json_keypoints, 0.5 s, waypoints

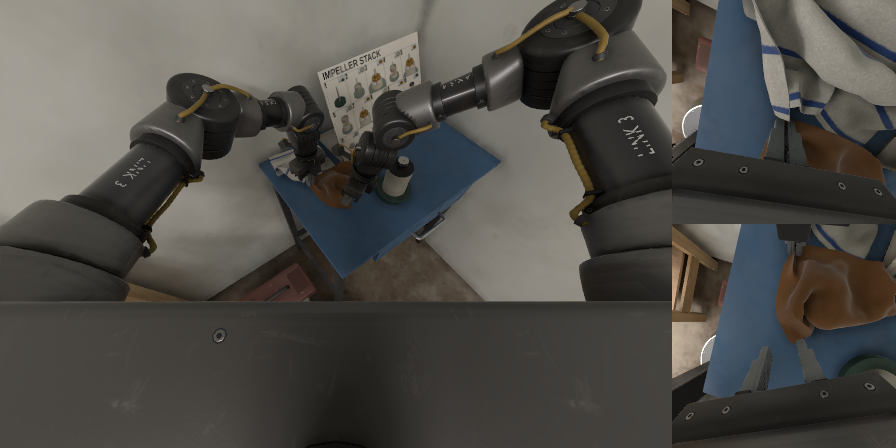R 507 -37 884, 10 25 -96, 92 -40 0, 35. L 618 89 814, 0 0 -100, 72 -69 0, 3. Base. Head 0 62. Camera 114 0 1444, 47 0 -88, 0 -100 0
{"right": {"points": [494.7, -66.6, 999.9, 481.7, -25.9, 884.4, 532.6, -48.1, 884.2]}, "left": {"points": [618.4, 88.5, 933.6, 626.3, 81.0, 813.5, 610.1, 96.5, 813.6]}, "base": [0.0, 0.0, 0.000], "head": [-0.001, 1.081]}

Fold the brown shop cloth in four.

{"right": {"points": [524.4, -71.8, 972.7, 503.2, -32.7, 857.8, 558.0, -41.3, 858.2]}, "left": {"points": [618.2, 89.1, 930.4, 626.0, 81.5, 810.3, 609.1, 97.7, 810.4]}}
